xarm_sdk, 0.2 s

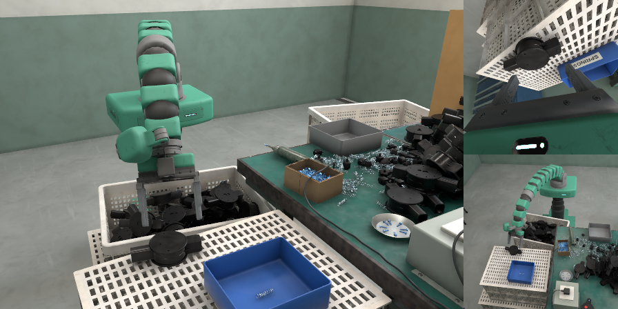R 863 -260 47, 54 -14 -83, 33 94 6, 94. Camera 1513 -467 473, -81 43 -40, 46 89 0
arm.set_servo_cartesian([862.7, -259.7, 47.1, 176.1, 33.4, 158.3])
arm.set_gripper_position(729)

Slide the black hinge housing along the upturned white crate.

arm.set_servo_cartesian([861.3, -257.5, 48.5, 177.9, 33.1, 147.6])
